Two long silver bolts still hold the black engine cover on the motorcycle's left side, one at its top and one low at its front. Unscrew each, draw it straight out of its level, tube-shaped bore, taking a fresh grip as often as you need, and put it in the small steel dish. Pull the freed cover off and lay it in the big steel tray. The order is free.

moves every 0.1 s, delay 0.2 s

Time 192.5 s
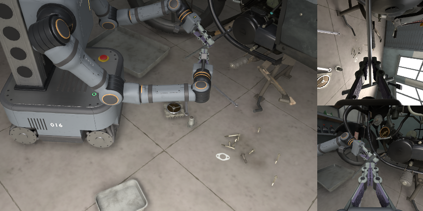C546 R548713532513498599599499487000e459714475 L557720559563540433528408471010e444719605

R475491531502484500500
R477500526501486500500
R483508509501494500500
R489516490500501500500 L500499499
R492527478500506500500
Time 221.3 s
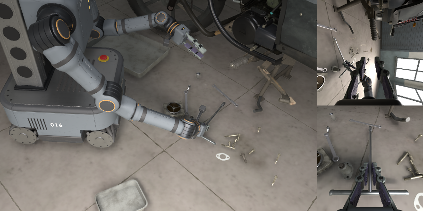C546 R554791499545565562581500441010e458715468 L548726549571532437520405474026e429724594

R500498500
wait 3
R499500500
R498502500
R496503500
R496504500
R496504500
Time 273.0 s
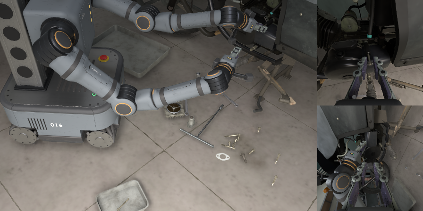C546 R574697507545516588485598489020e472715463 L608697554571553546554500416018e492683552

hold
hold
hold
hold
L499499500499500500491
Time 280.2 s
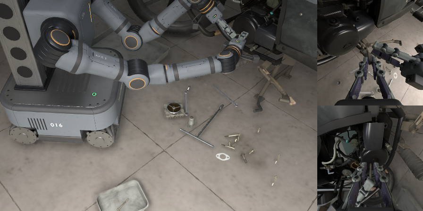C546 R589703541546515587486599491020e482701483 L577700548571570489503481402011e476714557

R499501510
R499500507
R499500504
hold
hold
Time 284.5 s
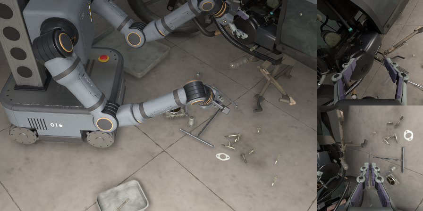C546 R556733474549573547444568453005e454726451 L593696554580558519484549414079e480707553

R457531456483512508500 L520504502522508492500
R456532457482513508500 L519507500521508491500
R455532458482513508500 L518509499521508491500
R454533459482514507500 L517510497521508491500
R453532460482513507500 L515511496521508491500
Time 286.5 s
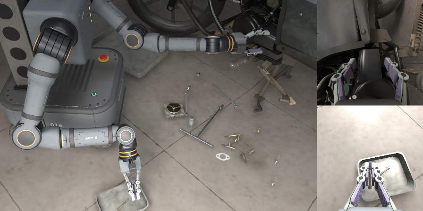C546 R480783408515578439402501478005e393724432 L611710546596511525489599498079e478709553

R499517501
R500509501 L499498500
R500503500500500500500
hold
hold
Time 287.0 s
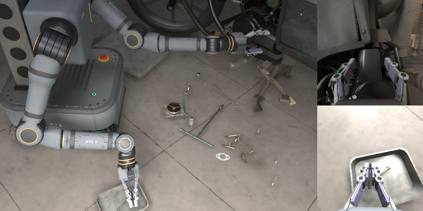C546 R479792407514577437402500479005e393727439 L611710546596511525489599498079e478709553

hold
R500500500
R500502500
R500503500
R500504500
R500503500
hold
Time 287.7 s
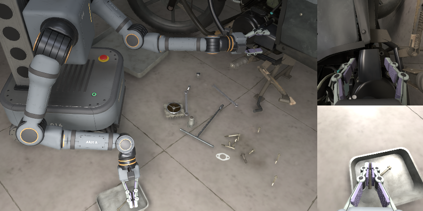C546 R479793407513577437402500479005e393728440 L611710546596511525489599498079e478709553

hold
hold
R500498500500500500510
R500498500500500500509
hold
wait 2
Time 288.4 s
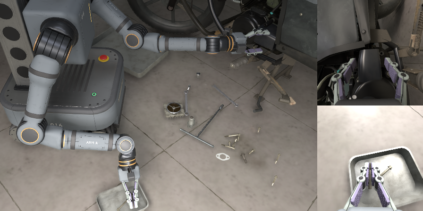C546 R479794407513577438402500479005e393728440 L611710546596511525489599498079e478709553

hold
R500498500
R500493500
R500486500
R501476501
R503466502
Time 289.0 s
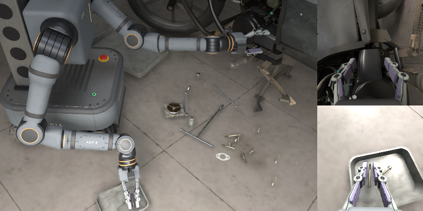C546 R479793407513577438402500479015e393728440 L611710546596511525489599498079e478709553

R507455504
R510448506
R512448507
R512452507
R510463506
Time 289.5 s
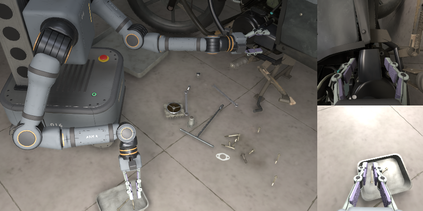C546 R482776408514577438402500479015e394724432 L611710546596511525489599498079e478709553

R507474504
hold
hold
R501497500
R500498500
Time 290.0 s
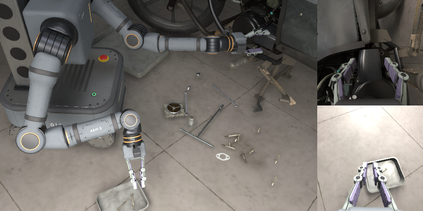C546 R485764410513577438402500479015e398721426 L611710546596511525489599498079e478709553

hold
L500499501
R500499500 L502499502
L504499503500499499500
L505498504500498499500
L506499504500498499500
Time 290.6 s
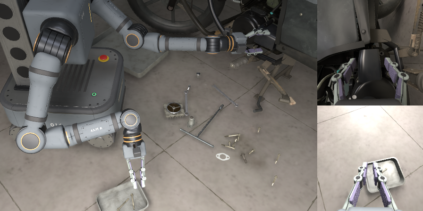C546 R485764410513577438402500479015e399722426 L612710547596511525489599498079e478709553

L506498504500498499500
L506499504500498499500
L506499504500498499500
L506499504
L505499504500499499500
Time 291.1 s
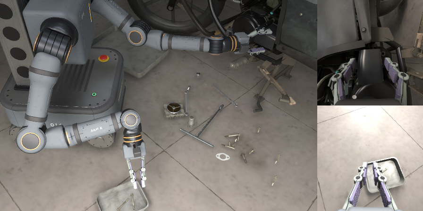C546 R485764410513577438402500479015e399722427 L614710548595509528491600497079e481705554

L505498504501499499500
L505499505500499499500
L505498505500499499500
L505499506
L505499505500499499500
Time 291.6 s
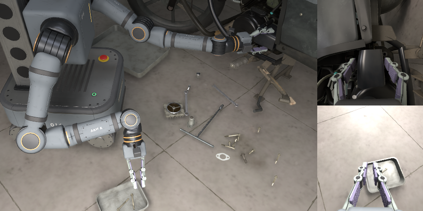C546 R485764410513577438402500479015e399722427 L617710550595508530492600498079e484701555

L505499505
L504499504
L503499504
L503499503
hold
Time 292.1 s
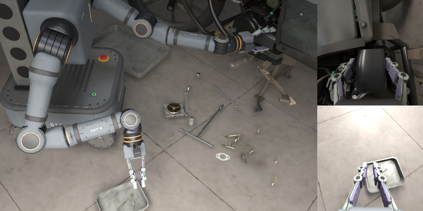C546 R485764410513577438402500479015e399722427 L619710552595507531494600498079e488696556

hold
hold
hold
L500498501500500499460
L500498501500500499460
L499498501500500499460
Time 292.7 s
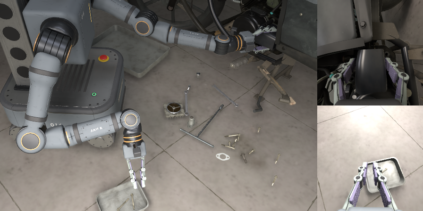C546 R485764410513577438402500479015e399722427 L620710552595507531493600498079e489695557

L500497502500500499460
L500497502500500498490
L500500503501500499490
L501500503500500500490
L501500503500500500490
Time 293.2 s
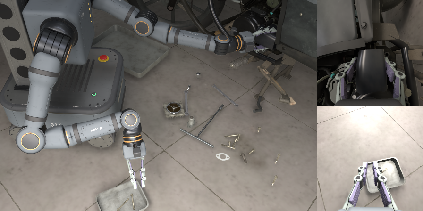C546 R485764410513577438402500479015e399722427 L620710552595507531494600498070e488695556

hold
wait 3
L499500502
L498499500
L496499499
L495499497
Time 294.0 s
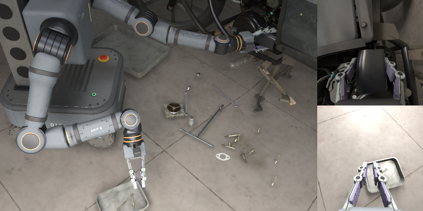C546 R485764410513577438402500479015e399722427 L620710552595506531494600498070e488696556

L494499496
L493498495
L492498494500499501500
L491498493
L495497497
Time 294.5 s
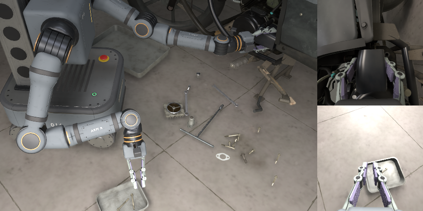C546 R485764410513577438402500479015e399721426 L620710552595505530495600498070e487697556

hold
hold
L500498499502500503500
L498497497503500503500
L496496495504500504500
L494496493
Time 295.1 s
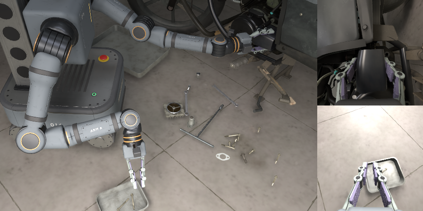C546 R485764410513577438402500479015e399721426 L617710550595505531496600497070e485700555

L493496493503501503500
L493496492
L493496493502502502500
L494496494
L495496495
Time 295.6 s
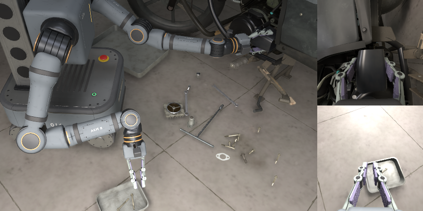C546 R485764410513577438402500479015e399722426 L614710547595506531494600499070e482704553

L497496496502501502500
hold
hold
hold
L500496499501501501500
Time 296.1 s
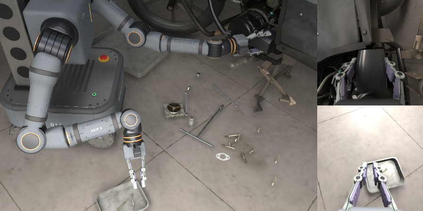C546 R485764410513577438402500479015e399722426 L613710546595506530494600499070e480706552

L499496500500501500500
L499495500499501499500
L499495500499501499500
L499496500500501499500
L499496501500501499500
L499496501500501499500
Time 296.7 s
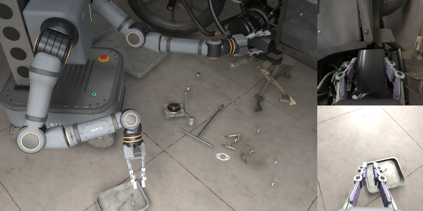C546 R485764410513577438402500479015e399722426 L612710546595505530496600496070e480707552

L499496501499501499500
hold
L500496501500501500500
L500497501500501500500
L500497501500501500500
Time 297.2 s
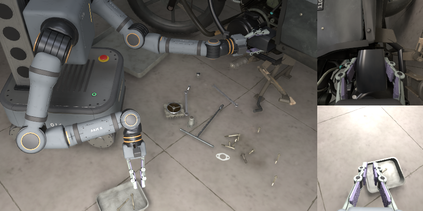C546 R485764410513577438402500479015e399722426 L611709547596502529501600492070e479708552

L500497500
hold
hold
L500497500501501501500
L500497500501501500500
L500497501500501500500
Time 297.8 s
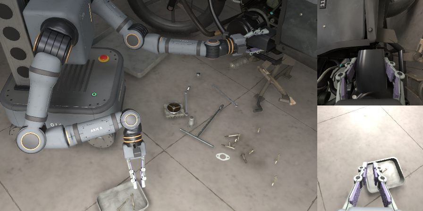C546 R485764410513577438402500479015e399722426 L611709547596501529502599490070e478708552

L500497501500501500500
L500497501500501500500
L500498501500500500500
L500498501
L500498501501500501500
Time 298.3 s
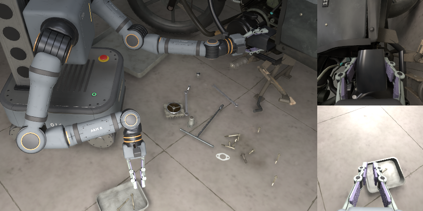C546 R485764410513577438402500479015e399722426 L611708547596499529505599488070e478709553

L500498500501501501500
hold
hold
hold
L501498500501501502500
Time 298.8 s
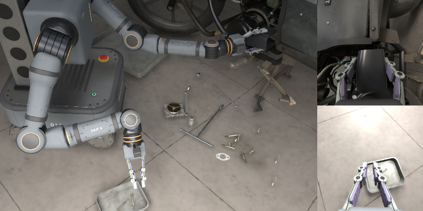C546 R485764410513577438402500479015e399722426 L610708548596497529507599486070e478710553

L500498500501501501500
L500498501500501501500
L500498501500500500500
L499498501499500500500
hold
L499498501499500500500
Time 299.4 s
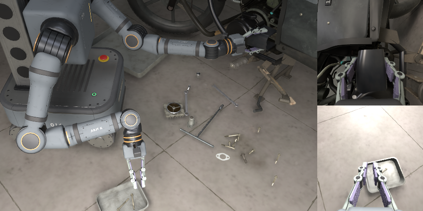C546 R485764410513577438402500479015e399722426 L610708548596497529507599486070e477710553

hold
hold
hold
L499498501500500500500
hold
hold
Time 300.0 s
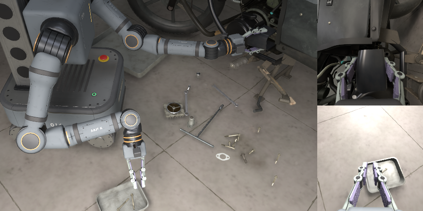C546 R485764410513577438402500479015e399722427 L610708548596496528508599486070e477710553

hold
L500498500500500500510
L500498500500500501508
hold
L499501500500500501500
hold
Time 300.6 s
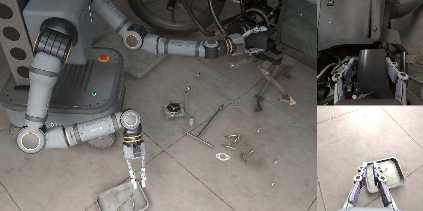C546 R485764410513577438402500479015e399722427 L610707548596495528509599486079e477710553

hold
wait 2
L500499502499500499500
L500500503499501498500
L500500504499502496500
L500501504499502495500
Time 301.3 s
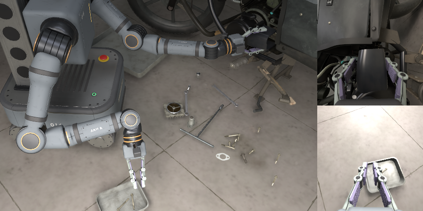C546 R485764410513577438402500479015e399722427 L610708548596496528509599485078e477710553

L501500504500503495500
L503500504500503497500
L504499504501504498500
L504498505501503498500
L503498504
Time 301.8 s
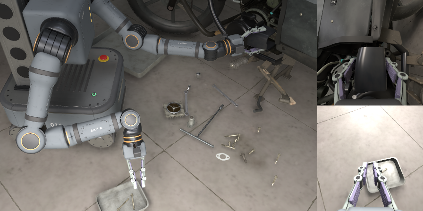C546 R485764410513577438402500479015e399722427 L611709549596491525514598484078e477711555

L502499502500501499500
hold
hold
L499498501
L499498501
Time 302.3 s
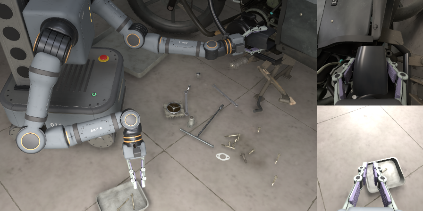C546 R485764410513577438402500479015e399722427 L612709551597489522515598485078e478711557

hold
hold
L499499500500500500460
L499499500500500500460
L500499500500500500460
L500499500500500500460
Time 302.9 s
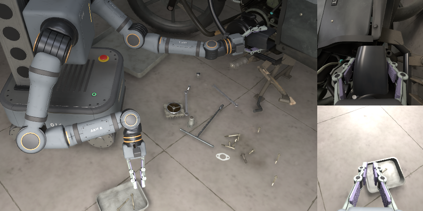C546 R485764410513577438402500479015e399722427 L612709551597489522515598485078e478711557

L500499500500500500460
L500499500500500500490
L500499500500500500490
L500499500500501500490
hold
hold
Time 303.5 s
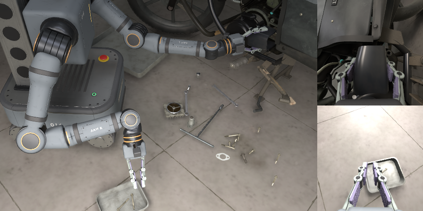C546 R485764410513577438402500479015e399722427 L612709551597488522515598485069e478711557

hold
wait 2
L499498501500499503500
L499498501501499506500
L499498499502499507500
L499498497504500507500
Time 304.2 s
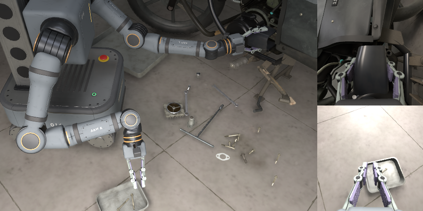C546 R485764410513577438402500479015e399722426 L612709551597489522515598485069e478711557

L498498494505500507500
L497498492506501507500
L496498492505501506500
L496498493504501505500
L496498494504501504500
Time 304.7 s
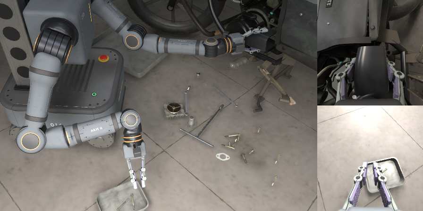C546 R485764410513577438402500479015e399722427 L611709549597496523506599489069e476712555

L497498495
hold
L500497499
hold
hold
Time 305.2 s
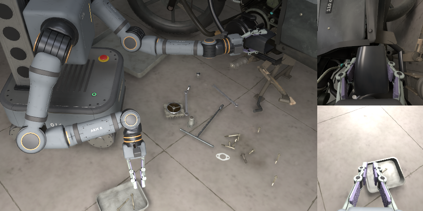C546 R485764410513577438402500479015e399722426 L610709547598498522505599491069e475713554

hold
R500497500
R500494500e500497502 L501498500e502493500
R500489500e500492503 Le502488501
R500485500e500487503 Le503483502
R499482500e500484502 Le503480502
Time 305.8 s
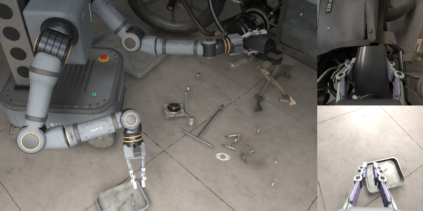C546 R485763410513577438402500479015e399720426 L610709547598498522504599491069e475712554

R499479500e500481502 Le503477502
R499476500e500479502 Le504474502
R500474500e500477502 Le505471503
R500473500e500476502 L501498499e506469503
R500473500e500476502 Le507467503
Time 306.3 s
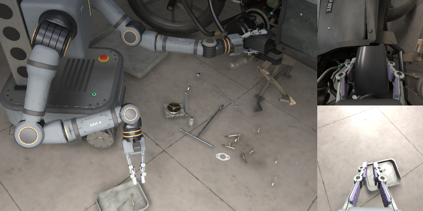C546 R485756410513577437402500479015e399714427 L610709547598497522505599490069e475705555

R499474500e500476502 Le508467503
R499475500e500477502 Le509467503
R499477500e500479502 Le510467502
R500480499e501482501 Le511469502
R500483499e501486502 L501497500e510473502
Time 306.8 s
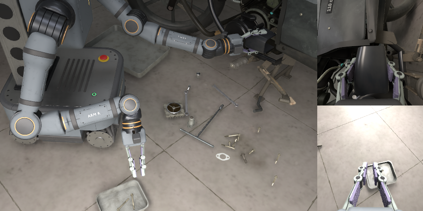C546 R485744411513577437402500479015e399701427 L609709547597497522505599491069e478690556

R500487500e501490502 Le509478501
R499491500
hold
hold
hold
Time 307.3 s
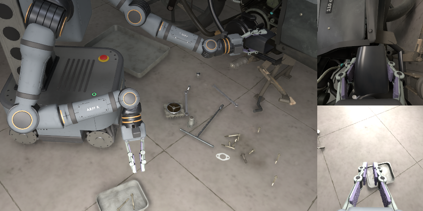C546 R485739410513577437402500479015e399696427 L609709547598498522504599490069e481683557

L500496499
L498496498503500503500
L496495496
L495495494
L494495494504501502500
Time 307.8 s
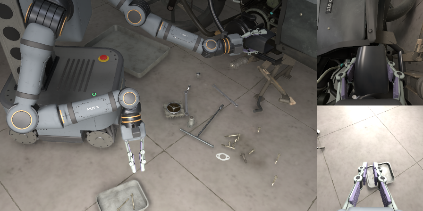C546 R485739410513577438402500479015e399696426 L609709547598498522504599491069e480683556

L493495493
L493496494504502502500
L493495495504502501500
L495496496
L497496497503502501500
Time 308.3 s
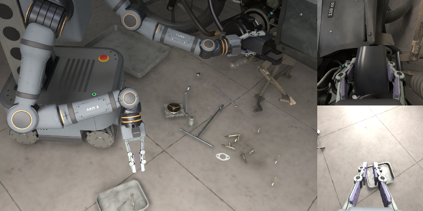C546 R485739410513577438402500479015e399696426 L606709544598499521502600492069e475688555

L499496498503501502500
hold
L500496500
hold
hold
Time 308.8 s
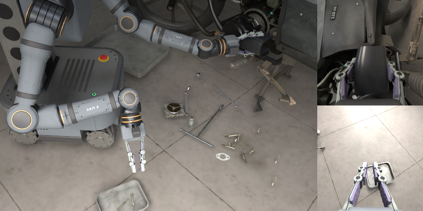C546 R485739410513577438402500479015e399696426 L605709543598499519502600492069e473690555

hold
R500495500e501499504 L500498500e504493501
R500490500e501494504 Le506486501
R500485500e501488503 Le509478502
R499481500e500484502 Le511472503
R499480500e500483502 L501496500e513469503
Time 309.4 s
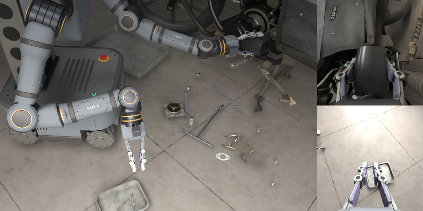C546 R485737410513577437402500479015e399695426 L605709543598499519503600492069e473688555

R499482500e500485502 Le514470502
R499486500e500489502 L501496501e512475502
hold
hold
hold
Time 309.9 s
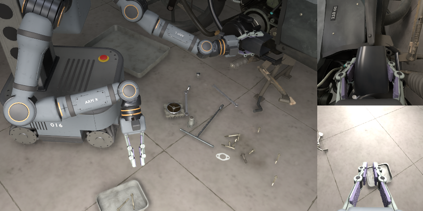C546 R485730410513577437402500479015e399688427 L605709543598499519503600492069e478677556

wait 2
L499495499502500501500
L498494498502501500500
L495494498501502499500
L493494498501503498500
L492494498501504498500
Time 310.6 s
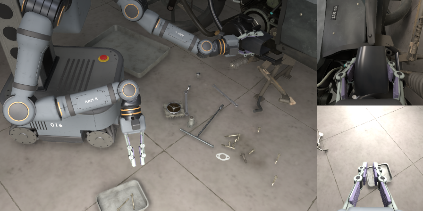C546 R485730410513577438402500479015e399687426 L605709543598499518503600491069e478677556

L491494498501505498500
L492495498501505498500
L492495498501505498500
L494495499502504499500
L496496500503503500500
